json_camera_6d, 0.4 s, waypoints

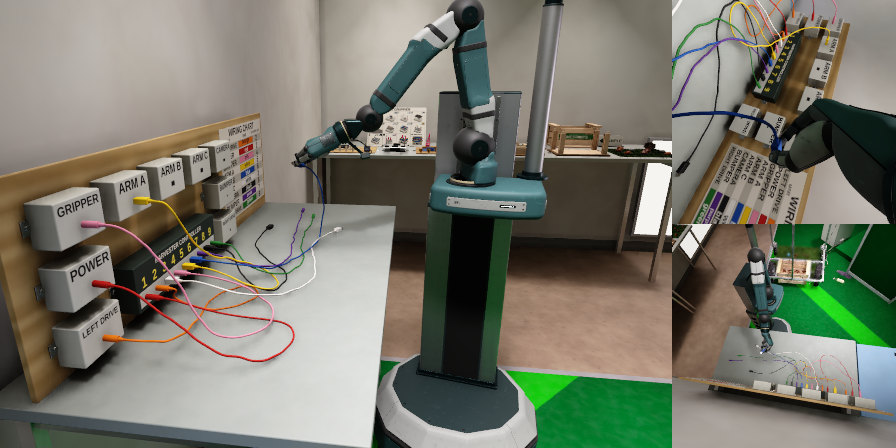R -105 -178 1329, -64 36 68, -64 24 -73, 4, tips 15 33 124, 16 58 125, 7 45 63. Base. Camera 491, -1 -95 -31
{"arm": {"position": [-0.105, -0.178, 1.329], "rotation": [0.427, 0.901, -0.076, -0.641, 0.243, -0.728], "gripper": 0.004, "thumb": [0.015, 0.033, 0.124], "index": [0.016, 0.058, 0.125], "middle": [0.007, 0.045, 0.063]}, "base": [0.000, 0.000, 0.000]}

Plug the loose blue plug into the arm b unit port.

{"arm": {"position": [-0.104, -0.179, 1.330], "rotation": [0.427, 0.901, -0.078, -0.640, 0.240, -0.730], "gripper": 0.000, "thumb": [0.016, 0.046, 0.120], "index": [0.018, 0.046, 0.121], "middle": [0.007, 0.045, 0.063]}, "base": [-0.066, -0.003, 0.108]}
